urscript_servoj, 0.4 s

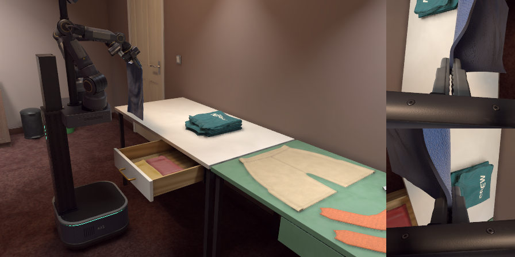R joints -118 44 -111 118 -157 -46 85, 387 -105 1214, 58 1 -81, 81 1 58, 3. L joints 105 26 134 119 -25 47 -67, 385 139 1238, 50 -52 -69, -81 -1 -58, 3. Torso joints 591. Base. Camera -423 -1982 1491, 52 78 -33, 84 -55 2
servoj([-2.0670, 0.7629, -1.9375, 2.0640, -2.7379, -0.7994, 1.4885]) # right
rq_move(247) # right
servoj([1.8308, 0.4528, 2.3411, 2.0718, -0.4391, 0.8153, -1.1661]) # left
rq_move(248) # left
set_torso([0.591])
set_base([0.000, 0.000, 0.0000])

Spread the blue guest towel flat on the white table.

servoj([-1.9821, 0.7344, -1.8173, 2.1904, -2.6919, -0.6729, 1.4513]) # right
rq_move(255) # right
servoj([1.7944, 0.4257, 2.1878, 2.2004, -0.4288, 0.6815, -1.1979]) # left
rq_move(253) # left
